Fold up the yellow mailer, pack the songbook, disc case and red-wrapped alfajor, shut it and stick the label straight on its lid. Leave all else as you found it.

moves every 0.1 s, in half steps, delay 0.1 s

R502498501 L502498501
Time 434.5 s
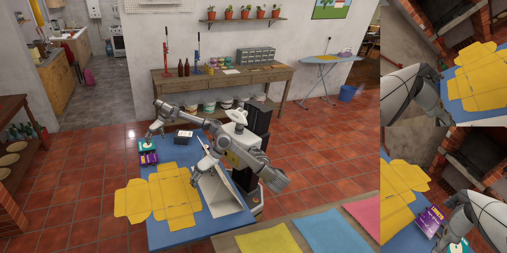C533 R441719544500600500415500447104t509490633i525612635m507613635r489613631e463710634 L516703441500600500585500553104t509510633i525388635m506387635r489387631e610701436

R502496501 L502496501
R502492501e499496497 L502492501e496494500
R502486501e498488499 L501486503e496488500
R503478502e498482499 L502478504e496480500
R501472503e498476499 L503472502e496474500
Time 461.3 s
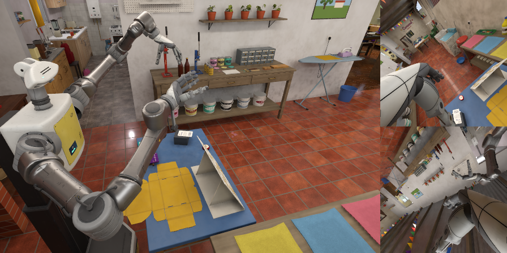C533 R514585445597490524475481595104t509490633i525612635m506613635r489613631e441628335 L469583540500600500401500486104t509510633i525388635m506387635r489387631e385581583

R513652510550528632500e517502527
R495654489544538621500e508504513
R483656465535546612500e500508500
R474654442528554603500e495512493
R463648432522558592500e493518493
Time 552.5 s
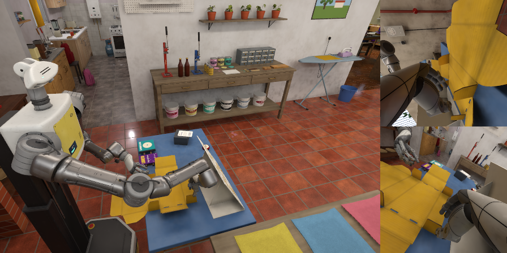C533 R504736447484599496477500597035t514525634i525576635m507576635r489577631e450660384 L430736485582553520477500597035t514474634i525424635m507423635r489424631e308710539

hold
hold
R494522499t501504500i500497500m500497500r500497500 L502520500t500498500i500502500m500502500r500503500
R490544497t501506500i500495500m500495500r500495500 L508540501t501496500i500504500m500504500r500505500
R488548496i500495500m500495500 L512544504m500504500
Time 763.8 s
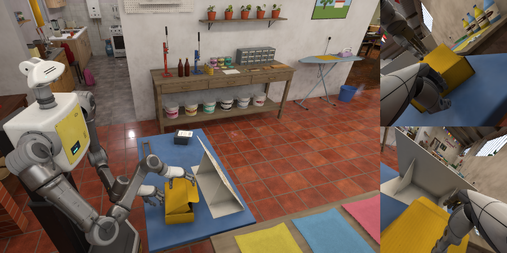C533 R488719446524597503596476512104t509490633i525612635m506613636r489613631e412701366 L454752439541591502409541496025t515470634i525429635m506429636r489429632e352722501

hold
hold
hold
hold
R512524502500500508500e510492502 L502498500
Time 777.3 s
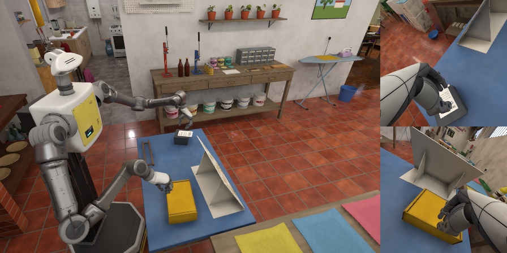C533 R464727442504599512598494517006t517539634i525561636m506562636r489562631e379700368 L488717590456590497411457514035t514475634i525424635m507424635r489424632e404679609

R480528509509484486500 L552516540495506528500
R490510502506494494500 L551530532497504520500
L547550514500502510500
L540564500502502502500
L530568495
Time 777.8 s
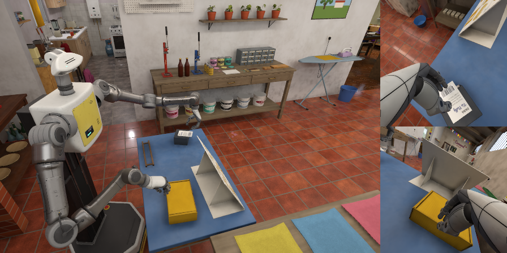C533 R462731444510598517596486523006t517539634i525561636m506562636r489562631e372701366 L500725597441580495421442519035t514475634i525424635m507424635r489424632e422671600

L520560495
L508538498
hold
hold
hold
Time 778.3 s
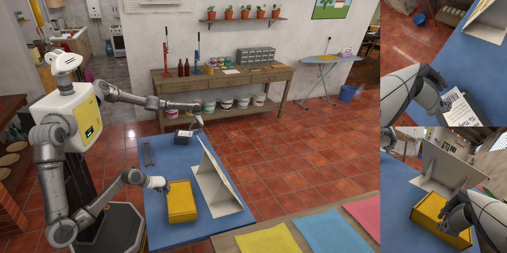C533 R462731444510598517596486523006t517539634i525561636m506562636r489562631e372701366 L504736596441581496420443519035t514475634i525424635m507424635r489424632e428672593

hold
hold
hold
R500500500 L498496498
hold
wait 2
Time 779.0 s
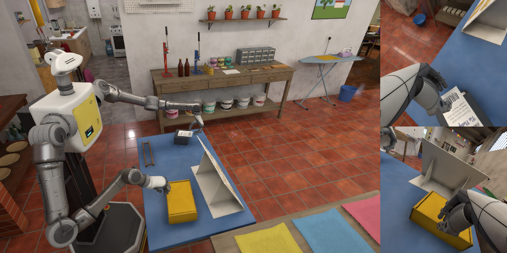C533 R462731444510598517596486523006t517539634i525561636m506562636r489562631e373701366 L504735596442581496420443519035t514475634i525424635m507424635r489424632e428672593

L496504500
L492510502500498500500
L490516502
L488516501
L488512499
L488506499
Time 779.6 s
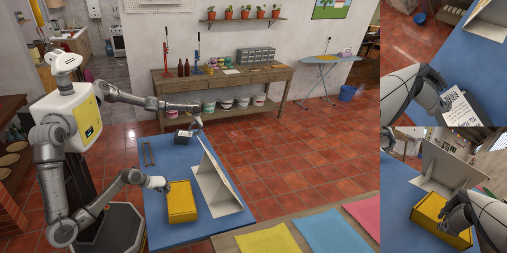C533 R462731444510598517596486523006t517539634i525561636m506562636r489562631e373701366 L503739597441581496420443518035t514475634i525424635m507424635r489424632e426674593

hold
hold
hold
Lt501496500i500502500m500504500r500505500
L496498498t501495500i500504500m500505500r500506500
L494498498t501495500m500505500r500506500
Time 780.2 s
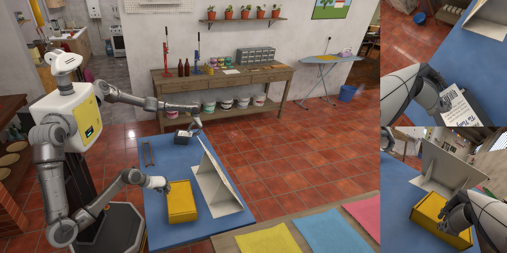C533 R462731444510598517596486523006t517539634i525561636m506562636r489562631e373701366 L502740597441581496420443518033t515474634i525425635m506425635r489425632e425674594

Lt501495500i500504500m500505500r500506500
L494496500t501496500i500504500m500505500r500506500
Lt501496500i500504500m500505500r500506499
Lt501496500i500504500m500505500r500506499
Lt501496500i500504500m500505500r500506500
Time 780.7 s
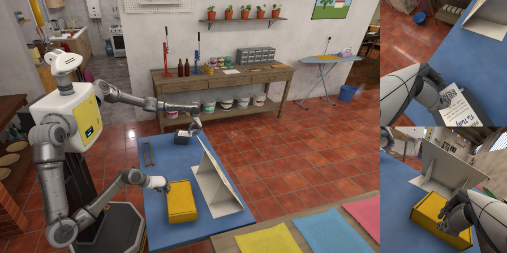C533 R462731444510598517596486523006t517539634i525561636m506562636r489562631e373701366 L501740597442581496420443518017t516466634i525432635m506434635r489436631e424675594

Lt501496500i500504500m500505500
Lt501496500i500504500m500505500r500505500
Lt501496500i500504500m500505500r500504500
Lt501496500i500504500m500505500
Li500504500m500504500
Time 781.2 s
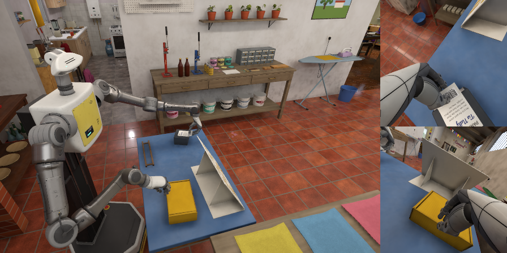C533 R462731444510598517596486523006t517539634i525561636m506562636r489562631e373701366 L501740597441581496420443518005t517460634i525437635m506441636r489443631e424675594

Lt500501500i500505500
L492492498t500496499i500502499m500501499r500502500
L488484499t501490496i499503498m500502498
L482476501t502484495i499504498m500503498
L480470501t501486495i499505498m500504498
